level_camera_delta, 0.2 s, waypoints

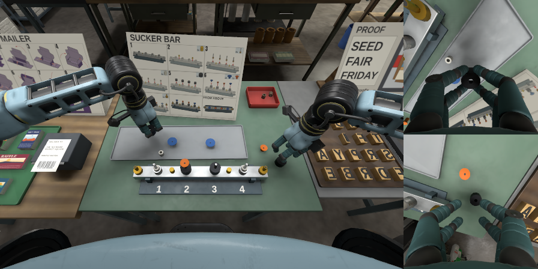R 265 468 234, -1 100 -1, 93 1 37, 30, tips 19 -23 131, 19 23 131, -19 23 131, -19 -23 131. L -177 469 320, 0 100 1, -66 -1 75, 7, tips 19 11 129, 19 -11 129, -19 -12 129, -19 11 129. Base. Head 0 57. Camera 560, 0 84 54, 100 0 0

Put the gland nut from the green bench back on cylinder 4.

R513538503501476499500t500500500i500500500m500500500r500500500 L513455455499477500493t499495498i500511495m500510495r500488495 B500500500 E499500
